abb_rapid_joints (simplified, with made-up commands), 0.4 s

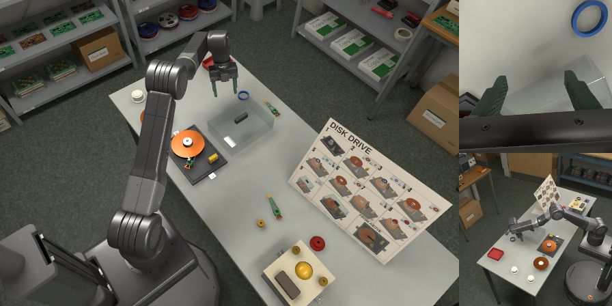R joints -38 66 37 -8 87 -23, 647 345 89, -6 -23 -97, 89 -46 5, 72. Torso joints 492. Base. Camera 81 -389 1100, 33 41 -85, 79 -62 1
MoveAbsJ [-38.5,66.2,37.2,-7.9,87.5,-22.6], v10, fine, tool0;
g_MoveTo 71.8;
Set_torso [492.1];
Set_base [0.0,0.0,0.0];

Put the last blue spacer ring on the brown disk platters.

MoveAbsJ [-31.8,74.8,23.9,0.4,81.2,-37.6], v300, fine, tool0;
Set_base [-0.1,0.1,0.0];
